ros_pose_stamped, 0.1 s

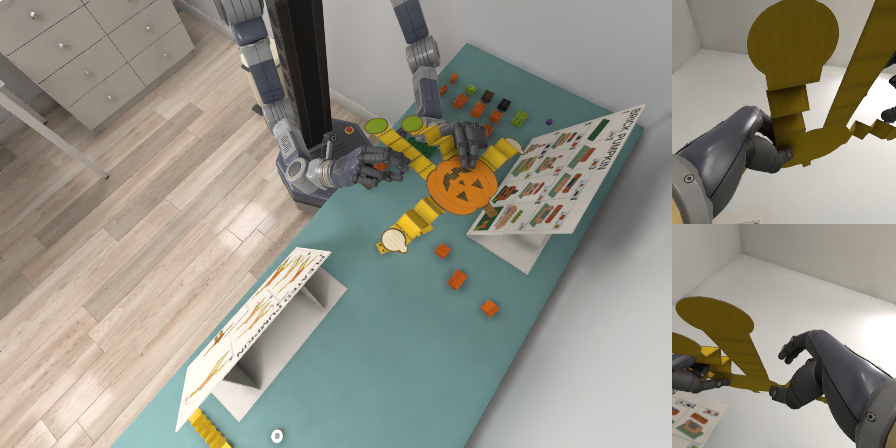R 653 -105 340, 69 72 -7, 11 -1 99, 43, tips 15 17 124, 23 76 125, 7 76 125, -10 39 63, -21 39 59. L 699 34 319, 92 -37 11, 5 -18 -98, 0, tips 15 -39 124, 23 -49 125, 6 -49 125, -10 -40 60, -20 -39 54. Base. Camera 910 -362 920, -35 14 -93, 47 88 -4
right_pose: {position: {x: 0.6526, y: -0.1051, z: 0.3395}, orientation: {x: 0.301, y: 0.666, z: 0.645, w: 0.224}}
right_gripper: {position: 0.0434}
right_thumb: {thumb_x: 0.0149, thumb_y: 0.0174, thumb_z: 0.1243}
right_index: {index_x: 0.0233, index_y: 0.0760, index_z: 0.1252}
right_middle: {middle_x: 0.0074, middle_y: 0.0757, middle_z: 0.1254}
right_ring: {ring_x: -0.0097, ring_y: 0.0392, ring_z: 0.0633}
right_little: {little_x: -0.0214, little_y: 0.0392, little_z: 0.0585}
left_pose: {position: {x: 0.6986, y: 0.0343, z: 0.3193}, orientation: {x: -0.412, y: 0.522, z: -0.648, w: 0.370}}
left_gripper: {position: 0.0000}
left_thumb: {thumb_x: 0.0149, thumb_y: -0.0386, thumb_z: 0.1238}
left_index: {index_x: 0.0230, index_y: -0.0487, index_z: 0.1248}
left_middle: {middle_x: 0.0059, middle_y: -0.0488, middle_z: 0.1247}
left_ring: {ring_x: -0.0096, ring_y: -0.0402, ring_z: 0.0596}
left_little: {little_x: -0.0200, little_y: -0.0386, little_z: 0.0539}
base: {forward: 0.0000, left: 0.0000, turn_left: 0.000}

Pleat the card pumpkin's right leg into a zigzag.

right_pose: {position: {x: 0.6394, y: -0.1065, z: 0.3422}, orientation: {x: 0.281, y: 0.675, z: 0.655, w: 0.193}}
right_gripper: {position: 0.0442}
right_thumb: {thumb_x: 0.0149, thumb_y: 0.0165, thumb_z: 0.1241}
right_index: {index_x: 0.0232, index_y: 0.0767, index_z: 0.1249}
right_middle: {middle_x: 0.0069, middle_y: 0.0763, middle_z: 0.1253}
right_ring: {ring_x: -0.0100, ring_y: 0.0392, ring_z: 0.0651}
right_little: {little_x: -0.0214, little_y: 0.0392, little_z: 0.0583}
left_pose: {position: {x: 0.7013, y: 0.0386, z: 0.3245}, orientation: {x: -0.397, y: 0.556, z: -0.643, w: 0.347}}
left_thumb: {thumb_x: 0.0191, thumb_y: -0.0692, thumb_z: 0.1084}
left_index: {index_x: 0.0185, index_y: -0.0332, index_z: 0.1177}
left_middle: {middle_x: 0.0043, middle_y: -0.0345, middle_z: 0.1165}
left_ring: {ring_x: -0.0099, ring_y: -0.0405, ring_z: 0.0591}
left_little: {little_x: -0.0192, little_y: -0.0385, little_z: 0.0540}
base: {forward: -0.0001, left: 0.0001, turn_left: 0.000}
